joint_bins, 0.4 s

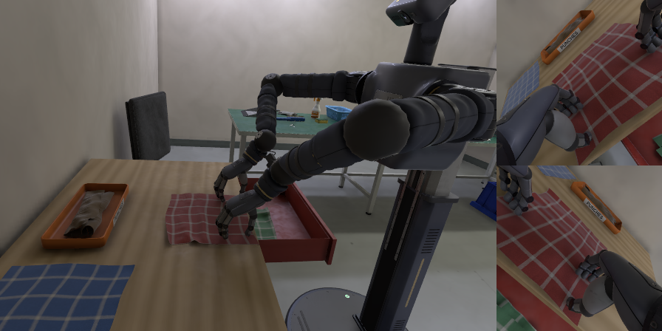R joints 84 38 -119 111 29 -56 93, 512 -120 816, 1 0 -100, 99 16 1, 45, tips 15 17 125, 21 76 125, 4 76 125, -12 77 122, -27 79 110. L joints 89 27 -125 107 32 -56 102, 520 79 816, 1 0 -100, -99 13 -1, 45, tips 15 -17 125, 21 -77 125, 4 -77 125, -13 -77 122, -27 -79 109. Torso joints 698. Base. Camera 650 769 1279, -19 -91 -36, -98 17 9

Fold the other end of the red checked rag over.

130 129 129 129 130 127 127 121 128 128 128 128 128 128 128 128 128 128 128 128 128 128 128 130 128 129 129 130 127 127 123 129 127 127 128 128 128 128 128 128 128 128 128 128 128 128 128 128 128 128
